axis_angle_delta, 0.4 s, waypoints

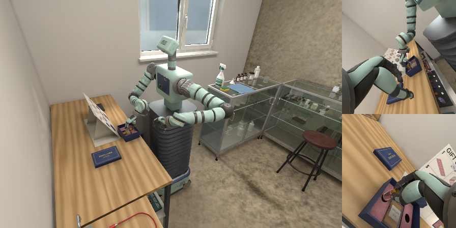R 382 52 88, 6 1 -100, 100 5 6, 8, tips 13 29 104, 18 51 105, 3 48 104. L 277 310 232, 11 -32 -94, -31 89 -34, 33, tips 12 0 104, 16 -27 85, 1 -64 103. Base. Camera 712 1080 864, -48 -71 -51, -84 53 5

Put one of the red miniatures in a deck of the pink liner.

right position: -0.2 -0.3 -0.8; rotation: -0.16 -0.93 0.33 1.5; gripper: 0.0; thumb: 0.2 0.9 -0.3; index: -0.1 -0.8 -0.3; middle: 0.0 -0.1 0.0
left rotation: 0.68 0.41 0.62 0.2; gripper: 3.3; thumb: 0.0 0.0 0.0; index: -0.1 0.0 0.0; middle: 0.0 0.1 0.0
base: 0.0 0.1 0.0
